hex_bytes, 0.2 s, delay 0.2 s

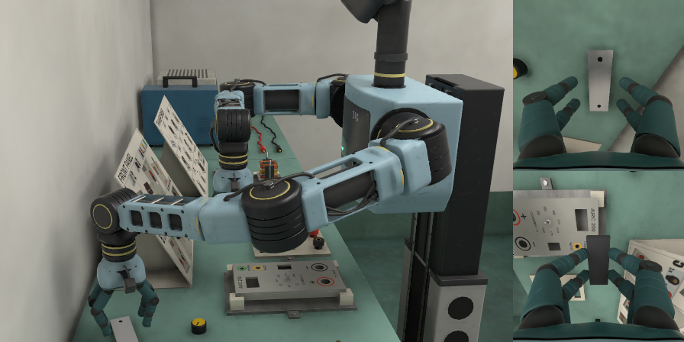R -45 485 1104, 0 100 0, -100 0 -9, 24, tips 19 -20 130, 19 20 131, -19 20 131, -19 -20 131. L -241 593 909, 0 100 0, -92 0 -40, 56, tips 19 36 131, 19 -36 131, -19 -36 131, -19 36 131. Base. Camera 635, 0 31 95, 100 -1 0

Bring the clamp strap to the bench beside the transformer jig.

800800800800800800EAC8008008008007F17F280080D80A8008008007FD80D83F800800800806800800800800800800800800800800800800800800800
